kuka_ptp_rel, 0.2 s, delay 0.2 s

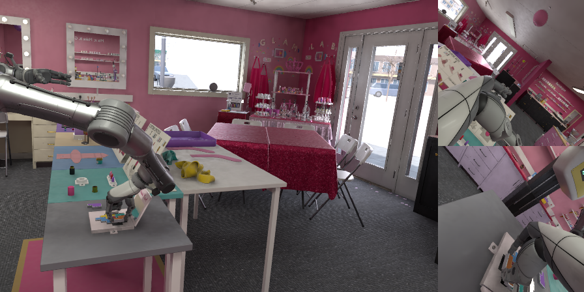R joints 63 56 -100 72 -44 71 23, 521 -257 841, 7 28 -96, -92 38 4, 20, tips 14 22 135, 17 69 135, 7 47 73, -11 44 65. L joints 9 48 25 121 -92 55 -117, 519 281 1290, 29 -94 -17, -96 -28 -9, 104, tips 9 10 133, 25 -112 135, 7 -113 135, -11 -113 131. Torso joints 799. Base. Camera -65 -1308 1371, 70 69 -21, 71 -70 7

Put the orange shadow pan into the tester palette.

R: PTP_REL {A1 -0.74, A2 -0.08, A3 0.30, A4 -0.31, A5 0.55, A6 -0.32, A7 -0.57}
R: GRIP(5.0)
L: PTP_REL {A1 0.00, A2 -0.05, A3 -0.03, A4 -0.16, A5 0.07, A6 0.00, A7 -0.18}
